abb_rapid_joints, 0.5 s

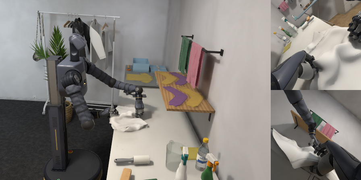R joints 26 17 -105 99 -75 -96 102, 377 8 129, 87 9 -49, 49 5 87, 41, tips 15 19 124, 21 75 125, 4 75 125, -13 75 122, -28 77 109. L joints 49 20 -53 73 77 -69 -52, 564 17 138, 1 0 -100, -7 100 0, 0, tips 16 -47 121, 22 -61 126, 5 -58 125, -13 -51 122, -28 -53 109. Torso joints 689. Base. Camera 495 -1775 1042, 2 94 -35, 100 0 6
T_ROB_R: MoveAbsJ [25.8,17.4,-105.2,99.0,-75.3,-95.8,101.7], vmax, fine, tool0;
T_ROB_R: g_MoveTo 40.8;
T_ROB_R: Set_thumb [15.0,19.3,124.4];
T_ROB_R: Set_index [20.9,74.8,125.2];
T_ROB_R: Set_middle [4.1,75.3,125.3];
T_ROB_R: Set_ring [-12.8,75.4,121.9];
T_ROB_R: Set_little [-27.6,77.3,109.3];
T_ROB_L: MoveAbsJ [49.4,20.3,-53.5,72.9,77.1,-69.0,-51.8], vmax, fine, tool0;
T_ROB_L: g_MoveTo 0.0;
T_ROB_L: Set_thumb [15.6,-46.7,120.8];
T_ROB_L: Set_index [21.9,-60.8,126.3];
T_ROB_L: Set_middle [5.0,-58.0,125.2];
T_ROB_L: Set_ring [-12.6,-51.3,121.7];
T_ROB_L: Set_little [-27.6,-52.9,109.1];
Set_torso [688.8];
Set_base [0.0,0.0,0.0];

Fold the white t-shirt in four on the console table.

T_ROB_R: MoveAbsJ [26.3,17.8,-105.6,100.9,-73.5,-96.2,100.8], vmax, fine, tool0;
T_ROB_R: g_MoveTo 20.0;
T_ROB_R: Set_thumb [16.3,39.5,120.4];
T_ROB_R: Set_index [20.9,62.1,123.3];
T_ROB_R: Set_middle [4.1,67.6,124.1];
T_ROB_R: Set_ring [-12.8,66.5,121.9];
T_ROB_R: Set_little [-27.7,68.6,109.4];
T_ROB_L: Set_thumb [21.4,-79.5,99.5];
T_ROB_L: Set_index [19.4,-32.1,113.0];
T_ROB_L: Set_middle [4.4,-45.4,118.8];
T_ROB_L: Set_ring [-12.6,-51.7,121.7];
T_ROB_L: Set_little [-27.6,-53.3,109.1];
Set_base [-0.1,0.0,0.0];
